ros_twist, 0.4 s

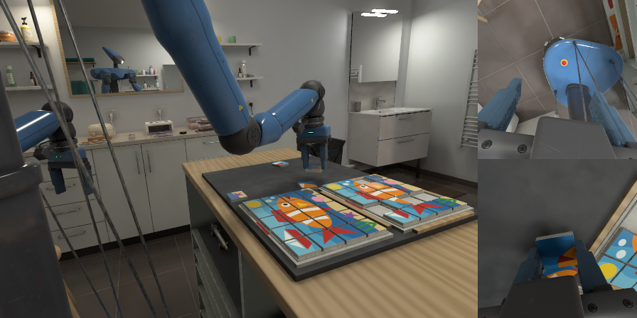R 486 -477 928, -2 -6 -100, -30 -95 7, 47. L 235 217 911, 0 0 -100, 0 -100 0, 94. Base. Camera -368 -460 1172, 93 25 -25, 25 -97 -6

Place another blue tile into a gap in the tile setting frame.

right_twist: {linear: {x: -0.054, y: -0.240, z: -0.003}, angular: {x: -0.11, y: -0.06, z: -1.11}}
right_gripper: {position: 0.036}
left_twist: {linear: {x: 0.000, y: 0.000, z: 0.000}, angular: {x: 0.00, y: 0.00, z: 0.00}}
left_gripper: {position: 0.094}
cmd_vel: {linear: {x: 0.000, y: 0.000}, angular: {z: 0.000}}
